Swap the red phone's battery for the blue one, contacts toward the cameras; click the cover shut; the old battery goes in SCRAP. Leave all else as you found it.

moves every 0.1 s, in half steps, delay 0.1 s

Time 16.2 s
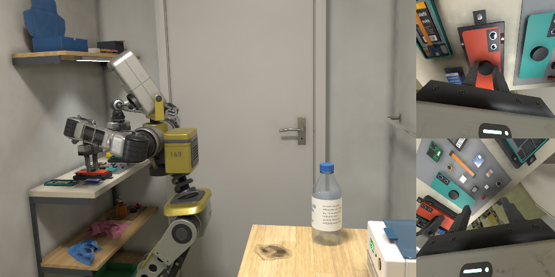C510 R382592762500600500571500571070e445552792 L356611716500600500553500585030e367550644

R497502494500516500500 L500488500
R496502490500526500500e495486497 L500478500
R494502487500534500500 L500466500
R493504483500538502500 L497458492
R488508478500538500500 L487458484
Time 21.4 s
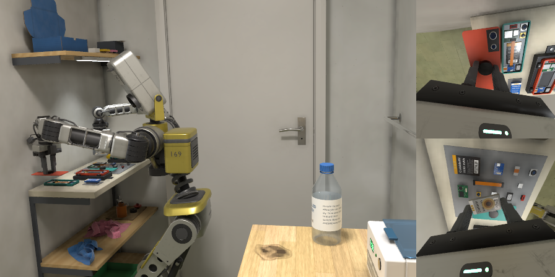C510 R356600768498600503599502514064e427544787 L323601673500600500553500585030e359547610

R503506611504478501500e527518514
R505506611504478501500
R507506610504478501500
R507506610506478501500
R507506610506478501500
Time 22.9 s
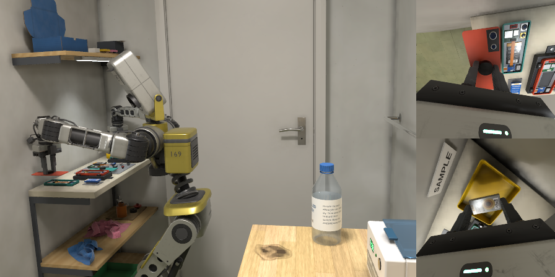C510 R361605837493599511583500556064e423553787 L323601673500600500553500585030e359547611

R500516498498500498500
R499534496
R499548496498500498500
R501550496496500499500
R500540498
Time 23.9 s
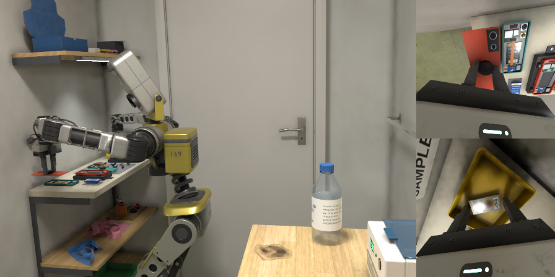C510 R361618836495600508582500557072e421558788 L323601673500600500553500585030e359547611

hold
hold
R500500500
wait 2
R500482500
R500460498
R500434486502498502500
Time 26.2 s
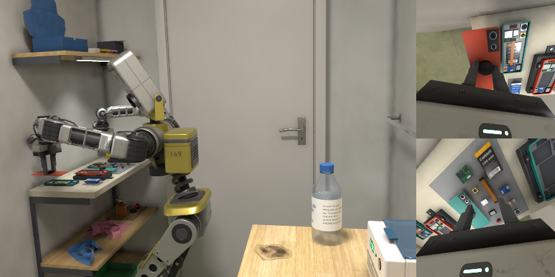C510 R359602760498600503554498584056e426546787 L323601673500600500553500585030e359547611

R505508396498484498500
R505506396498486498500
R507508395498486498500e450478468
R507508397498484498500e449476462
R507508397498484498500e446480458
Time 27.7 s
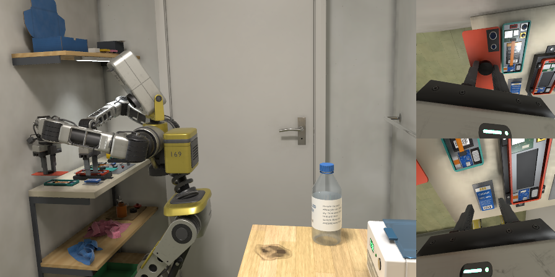C510 R364608690500600500522500598056e391538755 L323601673500600500553500585030e359547611

hold
R500502500
R500510500
R500520502
R500528502500498500500
R500532500
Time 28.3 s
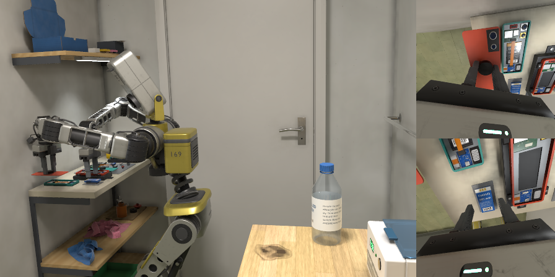C510 R364612690500600500521500598056e390539755 L323601673500600500553500585030e359547611

R500528500
R500518500
R500508500
hold
R500500500
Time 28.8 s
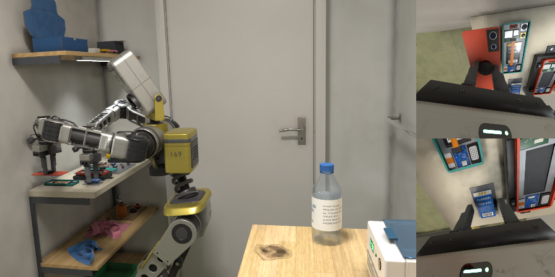C510 R364616690500600500521500598056e389542755 L323601673500600500553500585030e359547611

R500500500500500500460
R500500500500500500460
R500500500500500500460
R500500500500500500490
R500500500500500500490
R500500500500500500490
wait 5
R500480500
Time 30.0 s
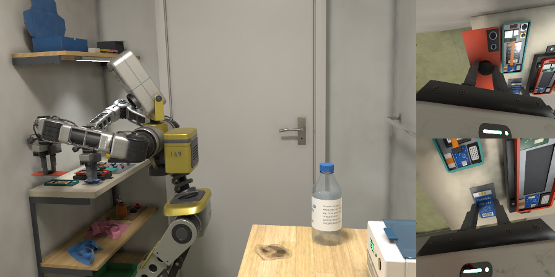C510 R364616690500600500521500598035e389542755 L323601673500600500553500585030e359547611

R499460506e513476504
R493452532
R486456563
R481476589
R480498597
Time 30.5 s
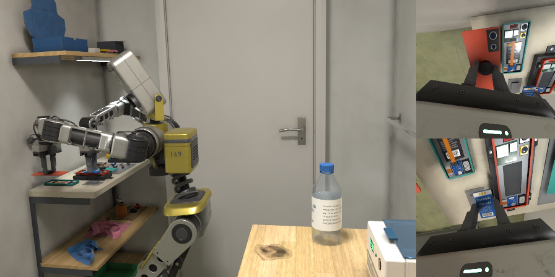C510 R361606702500600499521501598035e397539764 L323601673500600500553500585030e359547611

R483508582
R489508557e525506528
R494504527
hold
hold
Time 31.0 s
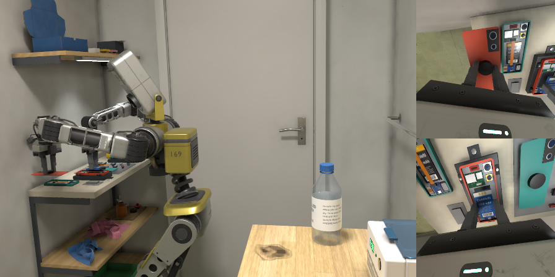C510 R359608715500600500521500598035e403541771 L323601673500600500553500585030e359547610

hold
hold
R500508498503500495500
R500516498505500491500
R500520500505500491500
R500516500
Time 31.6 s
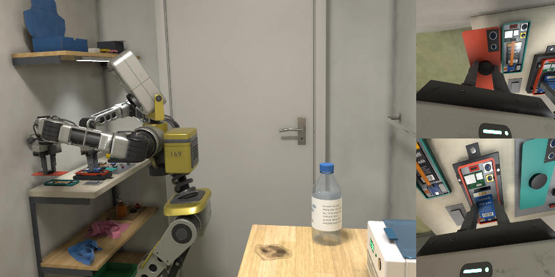C510 R359610715505600502521497598035e400542769 L323601673500600500553500585030e359547611

R500512500500500500500
R500510500
R496506501498500502500
R492504499
R494504499499500504500
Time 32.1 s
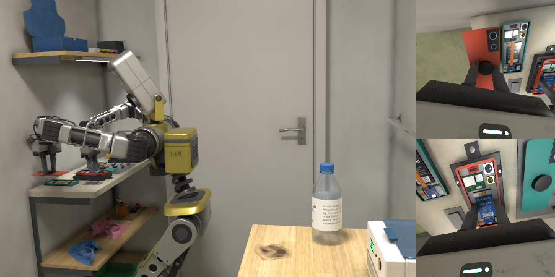C510 R358612715505600502521497598035e400543769 L323601673500600500553500585030e359547611

R498504498497500507500
R500506500495500507500
R502506502497500505500
hold
hold
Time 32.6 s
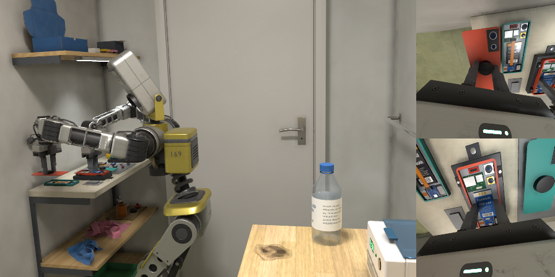C510 R358613715500600500521500598035e401543771 L323601673500600500553500585030e359547610

hold
R500504500500500500510
R500504500500500500505
hold
R500502500 L500500502
R502492500 L511498514
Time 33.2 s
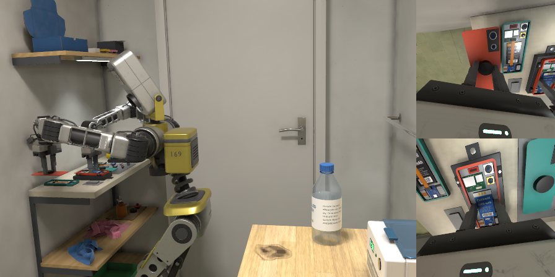C510 R358613715500600500521500598038e401543771 L323601673500600500553500585030e359547611

R503478504 L525498530
R507452517 L546496553
R515430538500500502507 L559494571e508486547
R528450568 L566494580
R536484593502500500510e576510554 L564498580
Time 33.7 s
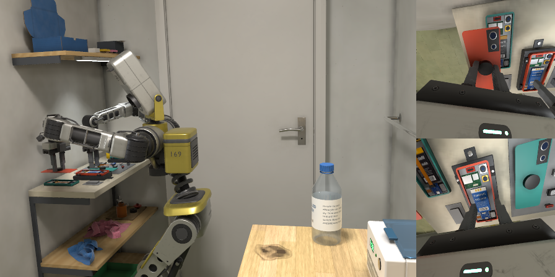C510 R360603721499600499521501598045e410541777 L334600686500600500553500585030e360545621

R540498605e584520555 L564498580
R540498605500500498506e586530550 L566496580
R538498603e584534542 L566494578
R537498599e581534533 L561496575
R532498580 L549496559
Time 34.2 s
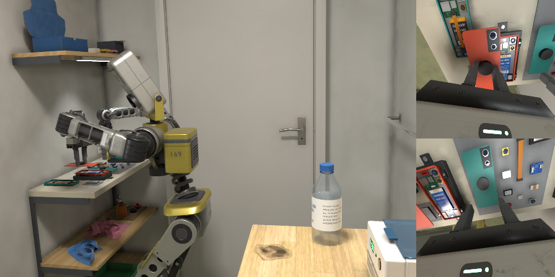C510 R371602749500600499521501598056e434549790 L352599708500600500553500585030e366544639

R522498555 L533498539
R509500527 L515500518
R501500508 L503500506
R500500500502500500500
L500500500
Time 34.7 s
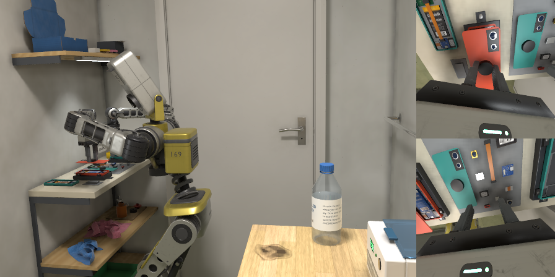C510 R375602759500600499521501598056e439553792 L358599715500600500553500585030e368544644

L500502500
L498516500
L496532501
L494544501
L494546501
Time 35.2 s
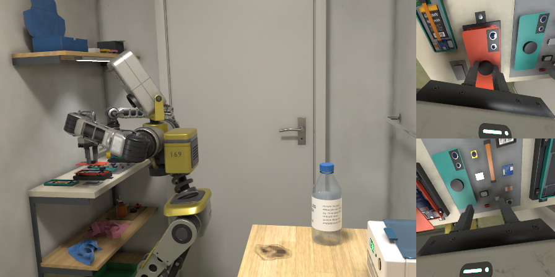C510 R375602759500600500521500598056e439552792 L357604716500600500553500585030e367548644

L496536501
L500522500
L500510500
L500504500500500500510
L500500500500500500508
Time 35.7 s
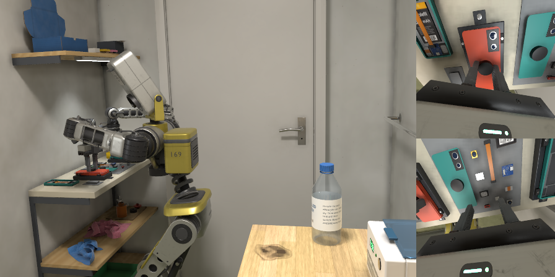C510 R375602759500600500521500598056e439552792 L356611716500600500553500585030e366551644

L500500500e502492500
hold
hold
L500508500
L500514500
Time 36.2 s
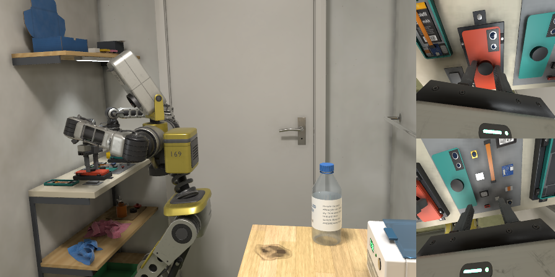C510 R375602759500600500521500598056e439552792 L356611716500600500553500585038e367550644

L500520500
L500528500
L500534500
L500538500
L500540500
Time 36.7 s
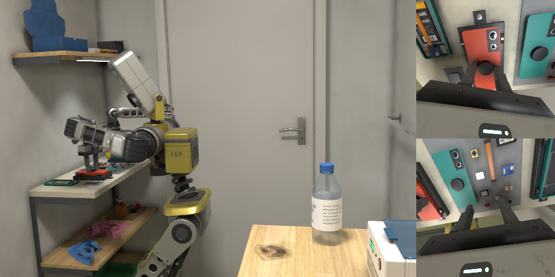C510 R375602759500600500521500598056e439552792 L356611716499600501553500585038e366550644

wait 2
L500524500
L500508500498500498505
L500480500
L502450500500500500522
L511420492e507456491
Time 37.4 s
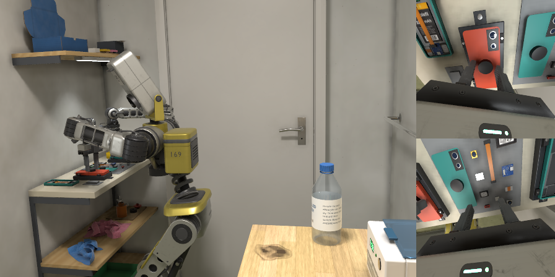C510 R375602759500600500521500598056e439552792 L357606716500600500553500585061e367548644

L520414484500500500509e509446480
L519430483
L516454487
L509480492
L502494498
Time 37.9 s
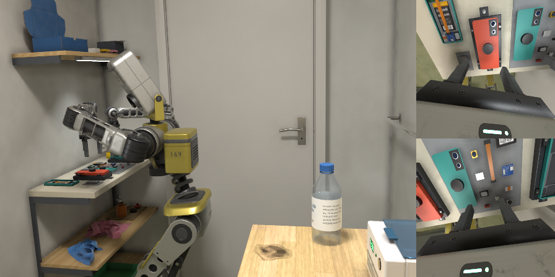C510 R375602759500600500521500598056e439552792 L361590712500600500553500585070e368539641

hold
hold
hold
hold
hold
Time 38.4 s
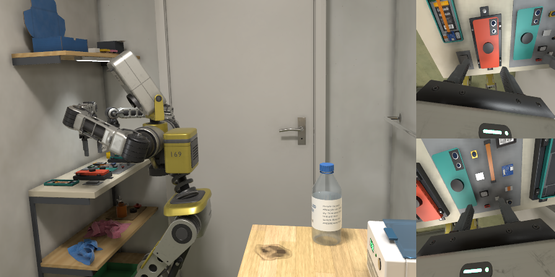C510 R375602759500600500521500598056e439552792 L361590712500600500553500585070e368539641

hold
hold
hold
hold
hold
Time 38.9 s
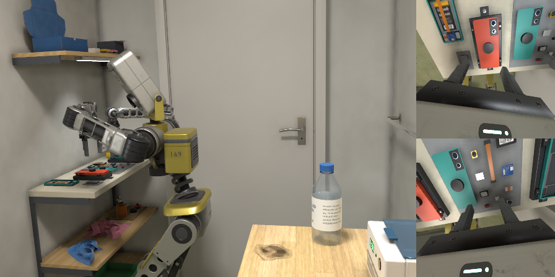C510 R375602759500600500521500598056e439552792 L361590712500600500553500585070e368539641

done
